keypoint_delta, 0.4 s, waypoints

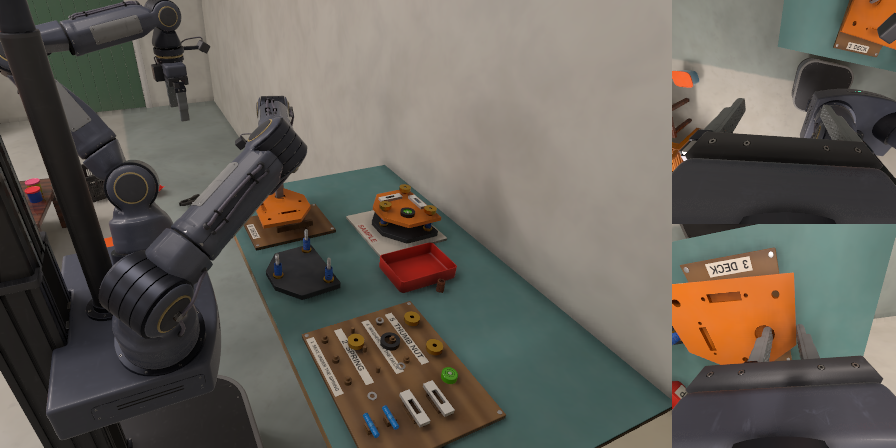R -149 593 1094, 0 100 0, -35 0 94, 34. L -397 388 1141, 0 100 0, 49 0 -87, 110. Base. Camera 663, 1 54 84, 100 -2 0

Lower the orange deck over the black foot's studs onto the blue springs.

R522469487486500505515501486 L500500499500500501500500501 B500500500
